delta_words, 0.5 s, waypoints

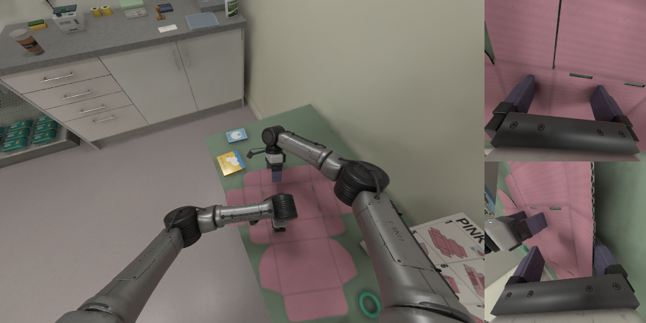R 137 652 285, 7 76 -65, -8 65 75, 79. L 134 699 114, 0 100 0, -10 0 99, 94. Base. Head 0 62. Camera 714, 0 88 47, 100 0 0

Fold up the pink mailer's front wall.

R right 4 down 8 near 24 tipaway 22 tipleft 2 close 18 L left 2 down 13 ccw 1 B500500500 E501500
